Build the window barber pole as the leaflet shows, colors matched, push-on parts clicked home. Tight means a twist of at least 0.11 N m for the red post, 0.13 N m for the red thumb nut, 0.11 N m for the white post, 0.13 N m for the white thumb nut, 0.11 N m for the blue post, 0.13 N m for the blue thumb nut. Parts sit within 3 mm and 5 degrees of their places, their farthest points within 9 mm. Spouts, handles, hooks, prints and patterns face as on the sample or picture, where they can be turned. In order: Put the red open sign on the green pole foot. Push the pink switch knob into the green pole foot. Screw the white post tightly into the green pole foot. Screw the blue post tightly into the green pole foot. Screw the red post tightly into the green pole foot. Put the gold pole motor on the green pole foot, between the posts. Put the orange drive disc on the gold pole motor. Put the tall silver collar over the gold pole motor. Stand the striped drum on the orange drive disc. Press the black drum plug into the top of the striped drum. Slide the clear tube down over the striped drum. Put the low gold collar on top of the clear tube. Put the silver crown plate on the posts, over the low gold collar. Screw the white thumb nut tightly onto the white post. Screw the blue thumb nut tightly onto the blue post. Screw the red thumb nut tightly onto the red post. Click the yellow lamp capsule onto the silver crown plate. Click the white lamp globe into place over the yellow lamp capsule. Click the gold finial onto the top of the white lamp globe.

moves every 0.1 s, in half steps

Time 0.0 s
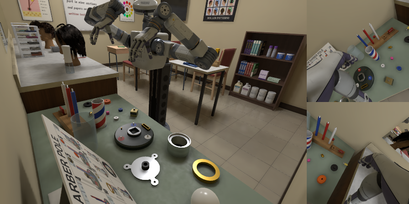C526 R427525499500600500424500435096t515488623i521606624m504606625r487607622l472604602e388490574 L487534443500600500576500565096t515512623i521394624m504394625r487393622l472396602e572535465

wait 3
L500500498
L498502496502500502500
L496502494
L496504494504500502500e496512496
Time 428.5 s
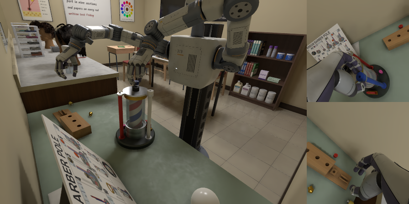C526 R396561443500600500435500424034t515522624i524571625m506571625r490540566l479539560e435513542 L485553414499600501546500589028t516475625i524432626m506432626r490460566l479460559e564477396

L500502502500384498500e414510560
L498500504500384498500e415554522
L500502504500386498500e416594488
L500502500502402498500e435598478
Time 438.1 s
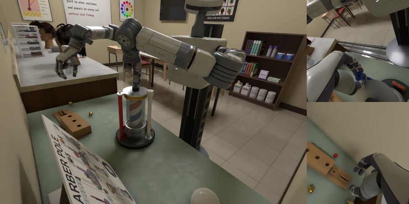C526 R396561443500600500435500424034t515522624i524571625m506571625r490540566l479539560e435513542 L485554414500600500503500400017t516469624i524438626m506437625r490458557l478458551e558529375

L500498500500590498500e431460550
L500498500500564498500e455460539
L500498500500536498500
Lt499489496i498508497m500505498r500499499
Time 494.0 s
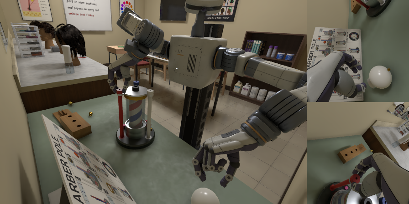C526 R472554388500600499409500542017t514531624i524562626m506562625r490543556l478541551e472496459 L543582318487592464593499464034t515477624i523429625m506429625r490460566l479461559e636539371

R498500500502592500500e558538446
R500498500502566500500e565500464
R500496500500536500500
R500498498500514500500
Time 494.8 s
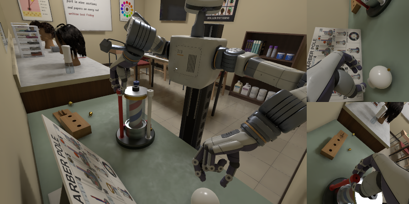C526 R472554388499600500433500574017t514530624i524562626m506562625r490543556l478541551e482501451 L543583318487592464593499464034t515477624i523429625m506429625r490460566l479461559e636539371

R500500500500472500500t500499500i500499500m500499500e476492515
R500500502502438498500t500498500i500502500m500502500e443500530
R498500500500404498500t499496500i500504500m500504500
R498498498500386500500t500495500i500506500m500506500r500499502l500499501
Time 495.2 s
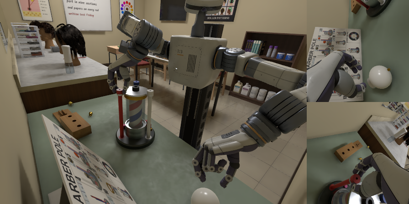C526 R471555388500600500405500533024t514527624i524566626m506565625r490543556l478541551e472500457 L543583317487592464593500464034t515477624i523429625m506429625r490460566l479461559e636539371

R500498500500382500500i500505500m500506500r500496503l500498505
R502500502500382500500t501499500i500502500m500503500r500499505l500499504
R502500502500382500500r500499503
R500500500500382500500r500501505l501500502e424512584
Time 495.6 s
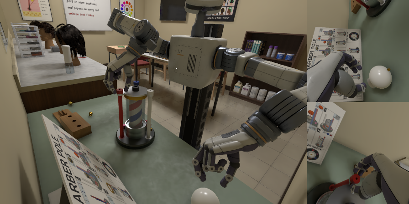C526 R472554388499600500412499452029t515525624i524569626m506569625r490541561l478540555e457497472 L543583317486592464593500464034t515477624i523429625m506429625r490460566l479461559e636539371

R500502500500382498500m501499500
R500502502500386498500e436536574
R498502502500386498500r500500502l500500502
R498500500500394500500
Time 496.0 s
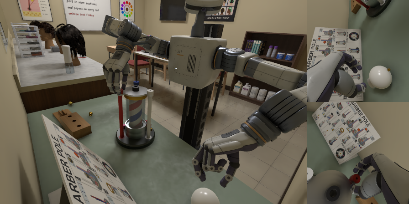C526 R472554388499600500474500403029t515525624i524569626m507568625r490541564l478540557e444503486 L543583318486592464593500464034t515477624i523429625m506429625r490460566l479461559e636539371

R498502498500400498500l500500502
R500502498500406498500r500499501
R498502500500404498500e490548492
R498502500500404500500l501500501
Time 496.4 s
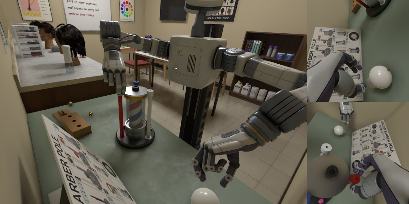C526 R472554388500600500531500405029t515525624i524569626m507568625r490540566l478540559e440515489 L543583318487592464593499464034t515477624i523429625m506429625r490460566l479461559e636539371

R500500500500398500500
R500502500500392500500e528540433
R500502498500386500500
R500500498500382500500
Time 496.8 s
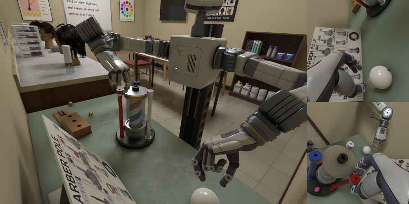C526 R471554388500600500592500460029t515525624i524569626m507568625r490540566l479540559e445522476 L543583318487592464593499464034t515477624i523429625m506429625r490460566l479461559e636539371

R502502500500386500500
R502500500500394502500
R502500500502426502500
hold
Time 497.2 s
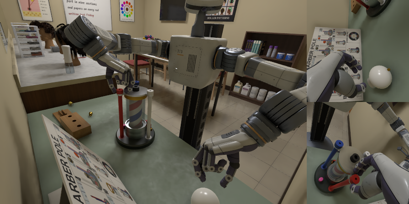C526 R472554388501600500598499519029t515525624i524569626m507568625r490540566l479540559e462522457 L543583317487592464593499464034t515477624i523429625m506429625r490460566l479461559e636539371

hold
R496500502500500502500
hold
hold
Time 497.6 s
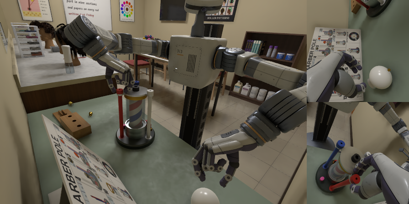C526 R472554388500600500598500522029t515525624i524569626m507568625r490540566l479540559e463522456 L543583318487592464593499464034t515477624i523429625m506429625r490460566l479461559e636539371

R502500500500506502500t500505500i500493499m500495500
R500500500500514502500e482496515
R498500500500522500500t500505500i500494500m500495500
R498500500500530500500t500499500i500495500m500495500
